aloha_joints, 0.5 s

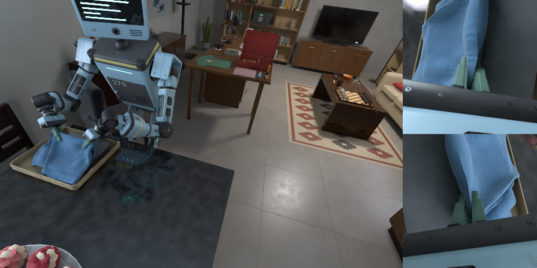R joints 54 20 -19 108 -128 88 -61, 541 -123 880, 33 58 -75, 92 -2 39, 8. L joints 59 12 -31 105 -136 86 -54, 537 24 879, 32 -58 -75, -92 1 -40, 9. Torso joints 411. Base. Camera 1147 748 1610, -78 -18 -60, -29 95 10
[1.021, 0.212, -0.537, 1.841, -2.367, 1.494, -0.935, 0.08, 0.937, 0.349, -0.328, 1.893, -2.228, 1.543, -1.059, 0.07, 0.411, 0.000, 0.000, 0.000]

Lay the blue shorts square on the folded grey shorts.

[0.937, 0.241, -0.563, 1.915, -2.391, 1.480, -0.904, 0.05, 0.834, 0.381, -0.330, 1.972, -2.235, 1.519, -1.042, 0.06, 0.411, 0.000, 0.000, 0.000]
